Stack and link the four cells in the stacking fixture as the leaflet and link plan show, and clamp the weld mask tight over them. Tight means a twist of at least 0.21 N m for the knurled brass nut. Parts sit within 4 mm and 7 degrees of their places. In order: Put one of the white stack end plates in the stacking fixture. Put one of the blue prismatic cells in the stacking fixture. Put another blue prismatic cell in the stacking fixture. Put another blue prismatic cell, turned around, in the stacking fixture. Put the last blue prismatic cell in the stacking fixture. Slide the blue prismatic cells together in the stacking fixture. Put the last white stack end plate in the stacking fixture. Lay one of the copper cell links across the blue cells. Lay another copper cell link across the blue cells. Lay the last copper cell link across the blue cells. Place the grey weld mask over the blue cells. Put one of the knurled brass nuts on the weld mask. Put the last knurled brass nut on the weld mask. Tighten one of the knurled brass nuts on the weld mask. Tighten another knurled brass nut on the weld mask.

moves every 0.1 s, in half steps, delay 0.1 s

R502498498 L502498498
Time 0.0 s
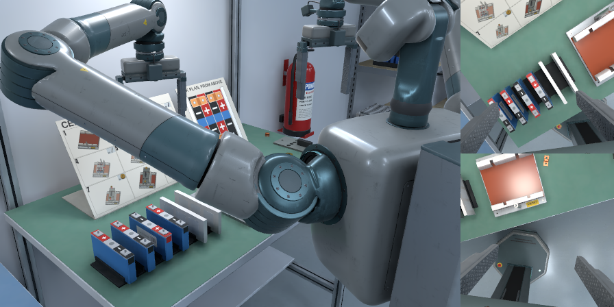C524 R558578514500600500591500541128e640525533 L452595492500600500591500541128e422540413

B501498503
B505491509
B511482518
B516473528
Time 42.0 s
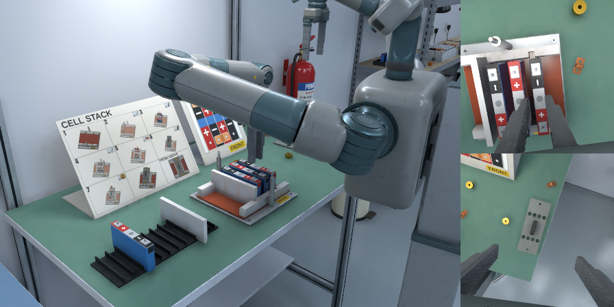C524 R575578648500600500553500585128e652546650 L516635549500600500558500581027e466552479

L413458396500400498500e485472356
L402494382500388498500e486496346
L399510378500382500500e491508340
L397516374498380500500e501516341
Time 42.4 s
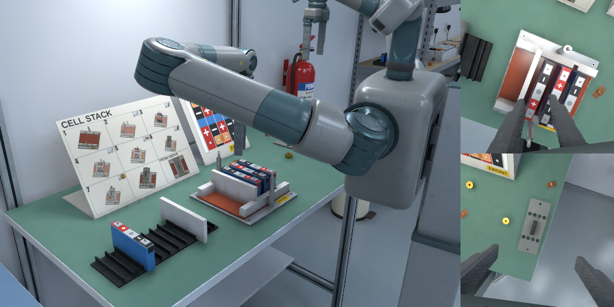C524 R575577648500600500553500585128e652546650 L498628528500600501492499600040e464549451

L397518374498380500500e508522344
L395518374498380500500e518528349
L395518374498378502500e525530358
L395518374498378502500e531538364
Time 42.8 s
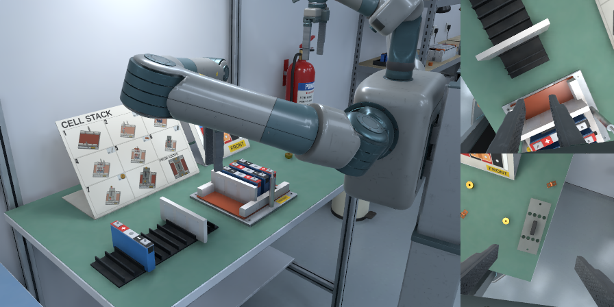C524 R575578648500600500553500585128e652547650 L480632507501600500427500568040e466554423

L395518376498378502500e536540373
L393518376500380502500e541542383
L393518374498380502500e542542395
L393518374498380502500e543540406
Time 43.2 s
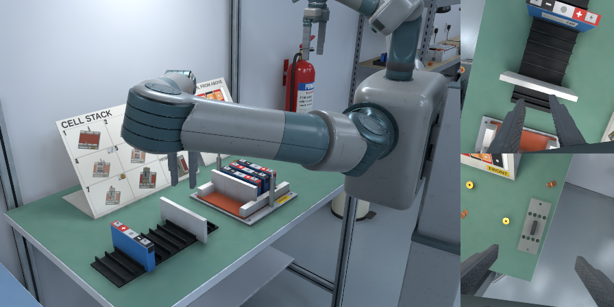C524 R575577648500600500553500585128e652547650 L461635485501600501400501501040e473561401

L397518376498380502500e539538423
L404520387498388502500e534534439
L417524402498404502500e524530458
L442530432498434502500
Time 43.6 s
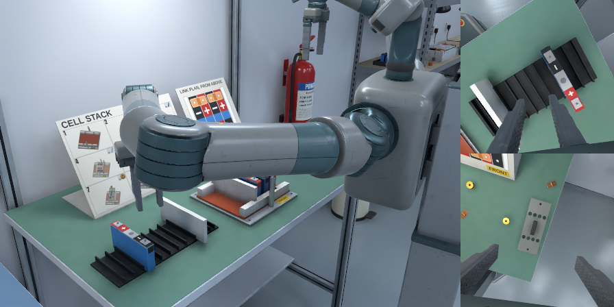C524 R575577648500600500553500585128e652546650 L446639467501600501418501442040e480568388

L467536461498464502500
L487526485498486502500
hold
hold
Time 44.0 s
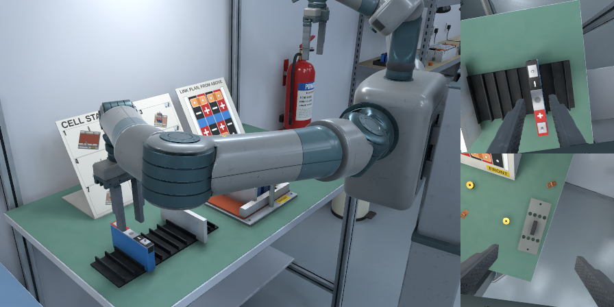C524 R575577648500600500553500585128e652546650 L439644460501600500434501425040e481571386

hold
hold
hold
L502498502
hold
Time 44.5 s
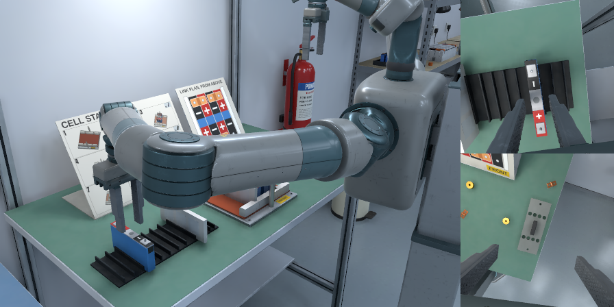C524 R575577648500600500553500585128e652546650 L439644460500600500434500425040e480570386

hold
hold
L502498500
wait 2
L502512500
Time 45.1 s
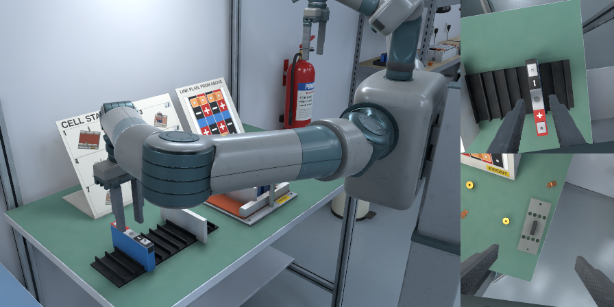C524 R575577648500600500553500585128e652546650 L439644461500600500434500425040e480570386

L502526500
L502550500
L500564500
L500562498
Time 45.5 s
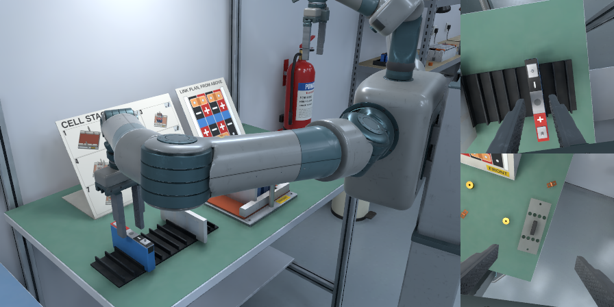C524 R575577648500600500553500585128e652546650 L439652461501600499434500425040e479573387

L502548498
L502526498
hold
hold
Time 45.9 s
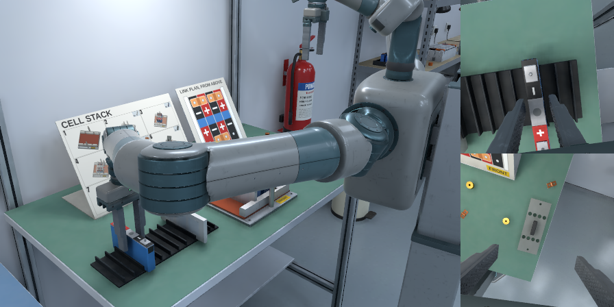C524 R575577648500600500553500585128e652546650 L439658461501600500434500425040e479575387

hold
L502498500500500502460
hold
hold
hold
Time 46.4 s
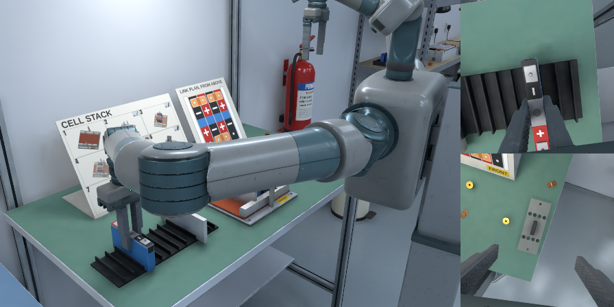C524 R575577648500600500553500585128e652546650 L439658461500600499434499425022e479575387

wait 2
L502482498
L502460500e502484500
L509420509502500500500e504468502
L522390524
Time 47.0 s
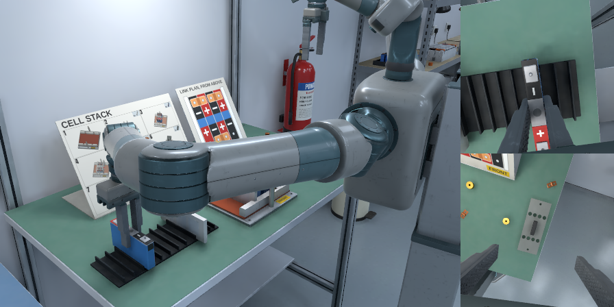C524 R574577648500600500553500585128e652546650 L440653461500600500434500425022e480573387

L546376550
L567388577
L587420600
L600450614e463444579
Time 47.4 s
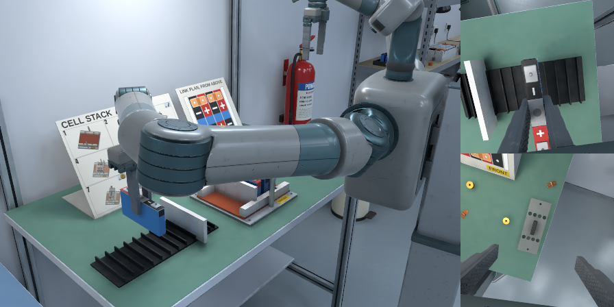C524 R575577648500600500553500585128e652546650 L449634472499600500434500425022e478564392

L607472620e459444593
L609480621e460442605
L609482623e461444617
L609482623e464446627
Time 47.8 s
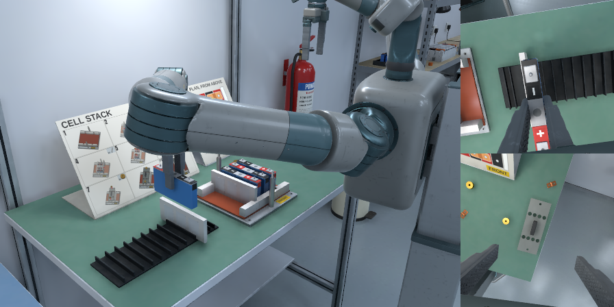C524 R575577648500600500553500585128e652546650 L468631493499600500434499425022e471554409

L609482623e471444640
L611482623e478446647
L609482623e488446656
L611482623e497452660
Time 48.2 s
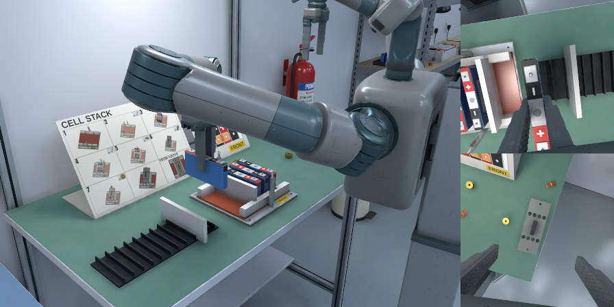C524 R575577648500600500553500585128e652546650 L486628515499600499434499425022e467544434

L609484623e507456663
L609484621e517460660
L609484621e529464663
L609488621e537472660
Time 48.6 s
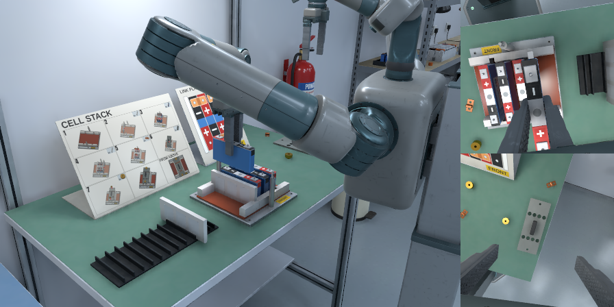C524 R575577648500600500553500585128e652546650 L507626539499600499434499425022e470536462

L606508616e541490661
L598536610e540510652
L577574583e528536631
L553600557e516554604
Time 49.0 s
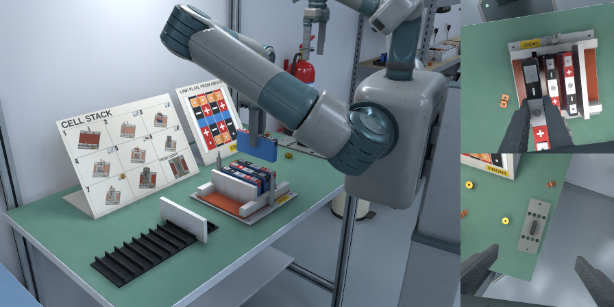C524 R575578649500600500553500585128e652546650 L523634557499600499434499425022e477536489

L528594527e504556569
L513570509e498544540
L504536500e496524518
Le497514508
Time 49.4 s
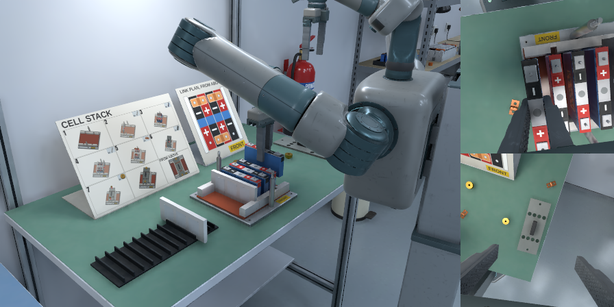C524 R575577648500600500553500585128e651546650 L525646559500600500434500425022e477544498

hold
hold
hold
hold
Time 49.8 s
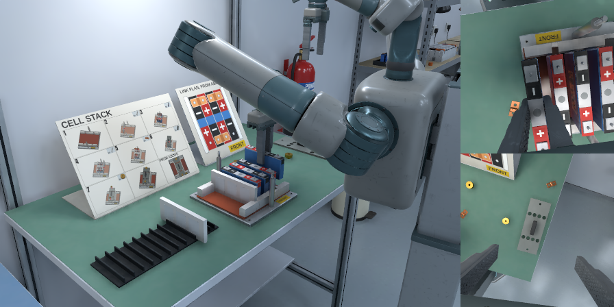C524 R575578648500600500553500585128e652546650 L526646559500600500434500425022e477544498

hold
hold
L501496494
hold
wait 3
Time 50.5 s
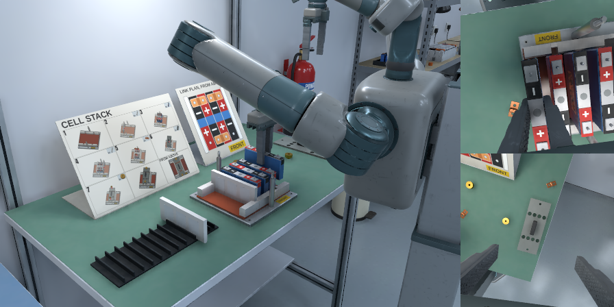C524 R575577648500600500553500585128e652546650 L525646559500600500434500425022e477544498

L500502498
L500510498
L500516498
L500518498
L500520496
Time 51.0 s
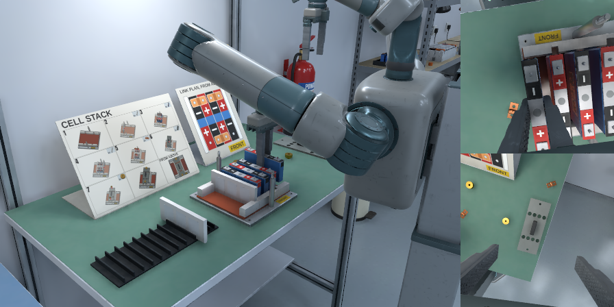C524 R575578648500600500553500585128e652546650 L525650559500600500434500425022e477546499

L500522496
L500522496
L500518498
L502512498
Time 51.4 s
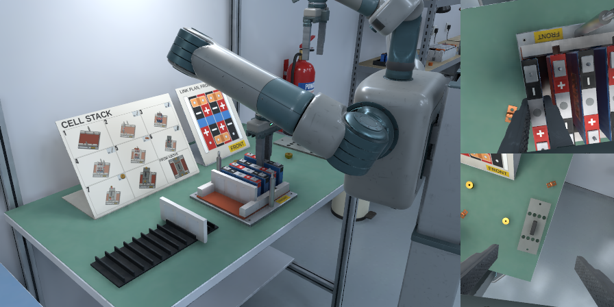C524 R575578648500600500553500585128e652546650 L525654559500600500434500425022e476549500

L502506498
hold
hold
hold
L500500496500500500510
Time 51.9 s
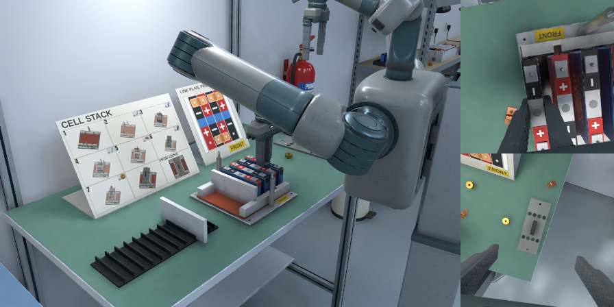C524 R575577648500600500553500585128e652546650 L525655559500600500434500425022e476550501

L500500496500500500505
hold
hold
L500488498
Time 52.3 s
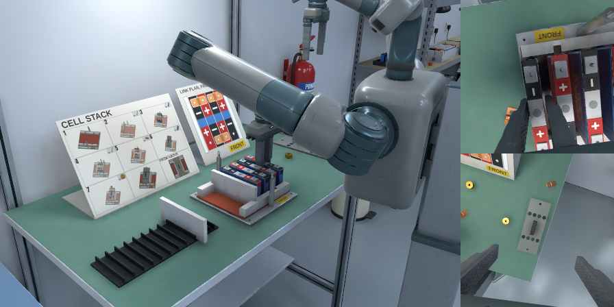C524 R575577648500600500553500585128e652546650 L525655559500600500434500425027e476550501

L500470498e507480495
L500442498
L502412496
L502408498500510500500
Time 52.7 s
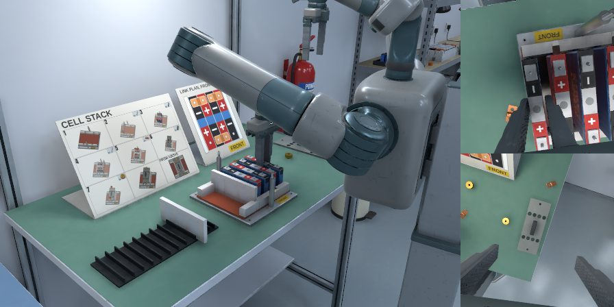C524 R575578648500600500553500585128e652546650 L525649559500600500434500425027e477544498

L504430500500526498500
L508466505498552498540
L511492507496578498540
L515506511494598497540
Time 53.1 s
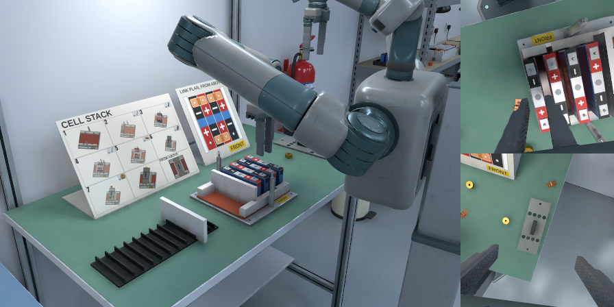C524 R575577648500600500553500585128e651546650 L526638560501600500420500440047e477543497

L515510511494608497518e499540534
L515510511494612499500
L513510511496612500500
L513512511496610502500
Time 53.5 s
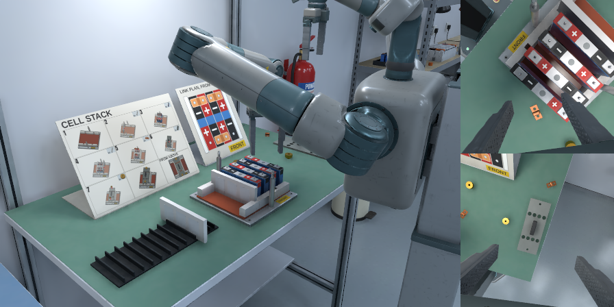C524 R575577648500600500553500585128e652546650 L529640562500600495400500509081e477550502

L511510511496604502500
L511520509496588502500
L507536507498562502500
L504566502498536502500e502544526
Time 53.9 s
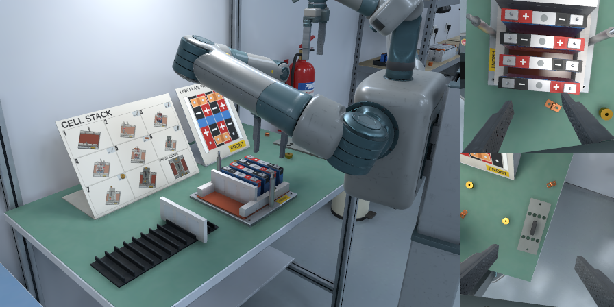C524 R575577648500600500553500585128e652546650 L531644565496600494420500560081e478556508

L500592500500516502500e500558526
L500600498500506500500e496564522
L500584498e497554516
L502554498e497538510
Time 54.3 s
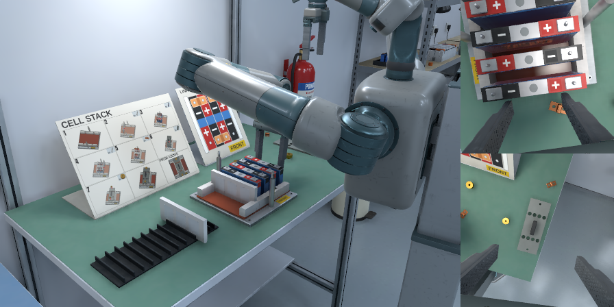C524 R575578648500600500553500585128e652546650 L530660565495600493425501566081e478565512

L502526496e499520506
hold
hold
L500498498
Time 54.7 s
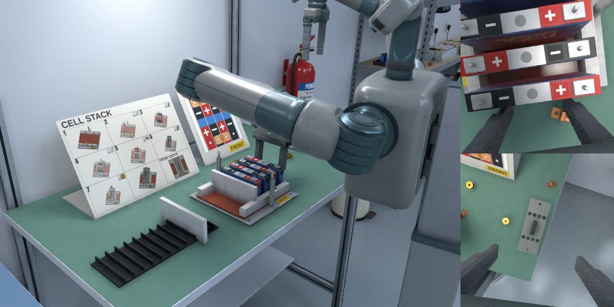C524 R575577648500600500553500585128e652546650 L531664565495600493425500566081e478568512

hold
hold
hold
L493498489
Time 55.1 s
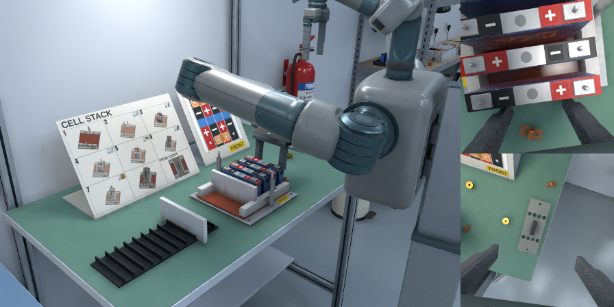C524 R575578648500600500553500585128e652546650 L531664565495600494425500566081e478568512

L488498483
L480498474
L477498470
L475500468
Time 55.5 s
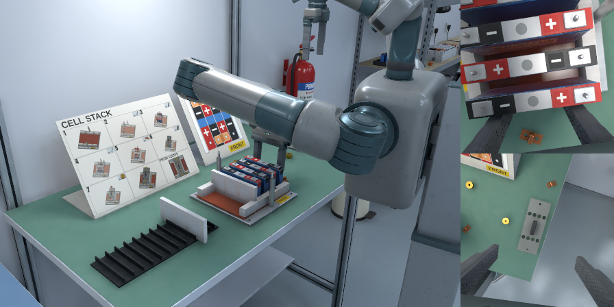C524 R575577648500600500553500585128e652546650 L528664562495600494425500566081e475567508

L473500467
L475500468
L473498465
L475498466
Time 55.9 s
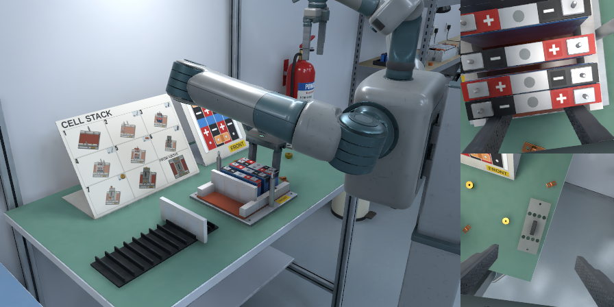C524 R575578648500600500553500585128e652546650 L524664557495600494425500566081e472567502

L473498465
L475500470
L478500474
L486498481
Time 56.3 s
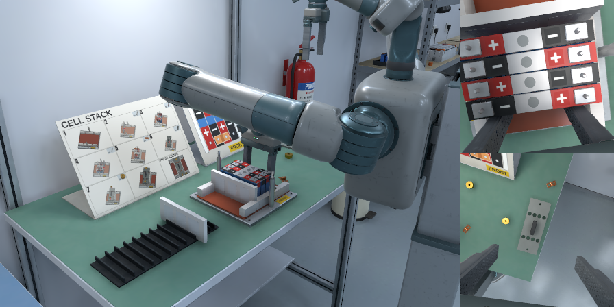C524 R575577648500600500553500585128e652546650 L519664552495600494425500566081e469567496

L493498487
hold
hold
L504486502
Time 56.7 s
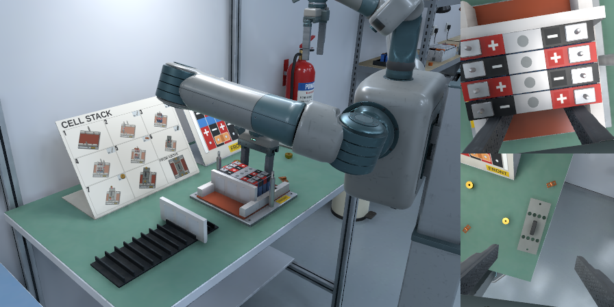C524 R575578648500600500553500585128e652546650 L518664551495600494425500566081e468567495

L509470507e511476513
L511432509e514450505
L506398505500502500460
L489374491500510500460
